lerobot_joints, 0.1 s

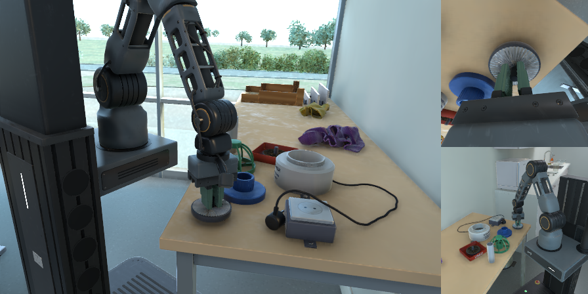R joints 98 27 123 -1 29 -160, 8 -370 41, 0 0 -100, -88 47 0, 13. Torso joints 478. Base. Camera -480 -734 382, 77 55 -33, 59 -81 4
{"j1.pos": 97.9, "j2.pos": 27.2, "j3.pos": 123.2, "j4.pos": -0.5, "j5.pos": 29.4, "j6.pos": -159.6, "grip.pos": 14, "t1.pos": 478.1, "forward.pos": 0.0, "left.pos": 0.0, "turn_left.pos": 0.0}

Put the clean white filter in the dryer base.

{"j1.pos": 95.7, "j2.pos": 22.7, "j3.pos": 122.5, "j4.pos": -0.4, "j5.pos": 34.5, "j6.pos": -161.0, "grip.pos": 10, "t1.pos": 478.2, "forward.pos": 0.0, "left.pos": 0.0, "turn_left.pos": 0.0}
